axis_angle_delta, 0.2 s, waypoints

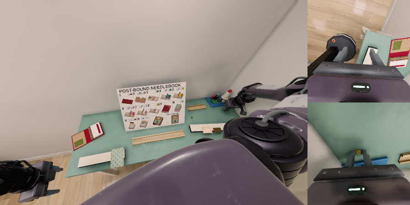R 252 -754 815, 19 -10 -98, 45 89 0, 26. L 330 329 919, 0 0 -100, 99 -15 0, 70. Base. Head -29 52. Camera 120 -38 1483, 54 -30 -79, -48 -88 0

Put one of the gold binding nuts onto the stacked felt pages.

right position: -0.1 0.0 0.1; gripper: 0.8
left position: 0.0 0.0 0.0; rotation: -1.00 -0.08 0.01 0.1
base: 0.0 0.0 0.0
head: 0.1 0.0
